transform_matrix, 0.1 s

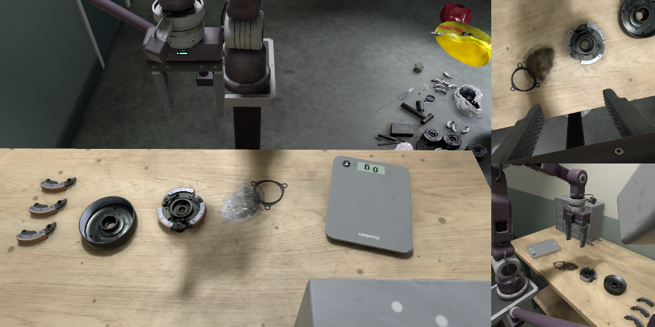R 393 -82 238, 0 0 -100, 0 -100 0, 76. Camera 871 22 678, -63 -2 -78, -2 100 -1
matrix: 1.000 0.001 -0.001 0.393 0.001 -1.000 0.000 -0.082 -0.001 0.000 -1.000 0.238; gripper: 0.076

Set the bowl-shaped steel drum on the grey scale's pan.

matrix: 1.000 0.000 0.000 0.407 0.000 -1.000 0.000 -0.109 0.000 0.000 -1.000 0.214; gripper: 0.054
